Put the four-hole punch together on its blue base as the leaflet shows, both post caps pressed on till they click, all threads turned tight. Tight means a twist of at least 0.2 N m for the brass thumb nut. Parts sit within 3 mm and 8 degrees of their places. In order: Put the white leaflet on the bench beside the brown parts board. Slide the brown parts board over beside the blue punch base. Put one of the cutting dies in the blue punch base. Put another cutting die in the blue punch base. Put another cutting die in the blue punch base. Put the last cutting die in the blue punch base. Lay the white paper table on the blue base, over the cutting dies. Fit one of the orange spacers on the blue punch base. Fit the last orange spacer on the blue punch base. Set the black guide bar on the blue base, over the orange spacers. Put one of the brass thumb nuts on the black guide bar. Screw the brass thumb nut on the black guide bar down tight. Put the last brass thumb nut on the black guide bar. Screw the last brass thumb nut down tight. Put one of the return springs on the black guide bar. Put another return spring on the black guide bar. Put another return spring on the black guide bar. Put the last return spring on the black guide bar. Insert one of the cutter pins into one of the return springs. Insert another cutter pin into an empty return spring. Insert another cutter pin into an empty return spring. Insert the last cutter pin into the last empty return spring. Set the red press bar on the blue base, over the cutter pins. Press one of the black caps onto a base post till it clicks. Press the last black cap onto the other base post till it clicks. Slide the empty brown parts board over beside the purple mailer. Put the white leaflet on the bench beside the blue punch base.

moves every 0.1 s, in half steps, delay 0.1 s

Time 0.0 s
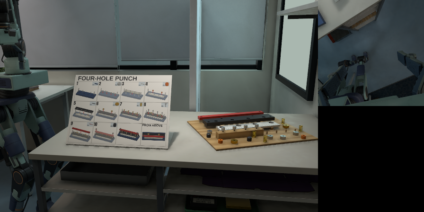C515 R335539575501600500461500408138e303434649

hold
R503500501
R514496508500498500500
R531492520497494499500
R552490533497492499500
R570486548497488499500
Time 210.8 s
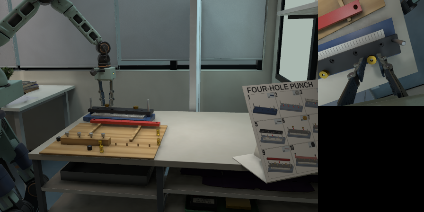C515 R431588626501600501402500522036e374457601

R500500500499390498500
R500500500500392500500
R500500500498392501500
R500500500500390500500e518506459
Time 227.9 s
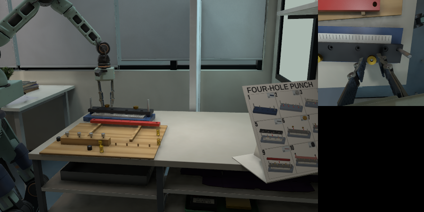C515 R431589626501600501401501486036e372457604

R500500500500390500500
R500500500500390500500
R500500500500390500500
R500500500500392500500
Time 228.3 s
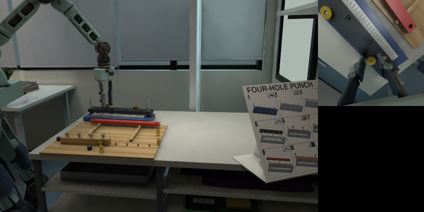C515 R431589626501600502444502417036e376457597

R500500500500392500500
R500500500500392500500
R500500500499390498500
R499500498499390498500
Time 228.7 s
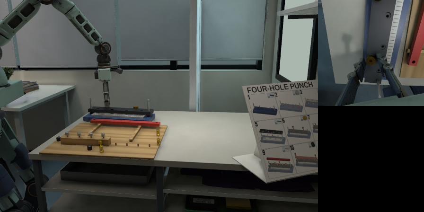C515 R431589626501600502522502402036e379458589

R499502498500392500500
R502502499500392500500
R503500501500390500500
R498500501497390499500
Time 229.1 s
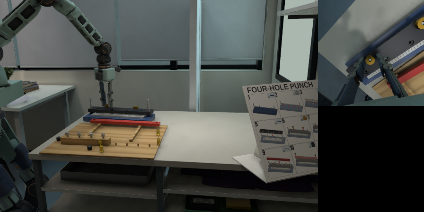C515 R431589626501600502581501441036e383460582

R500500500499392498500e518518463
R498500501500392500500
R501500497500392500500
R500502500500390500500
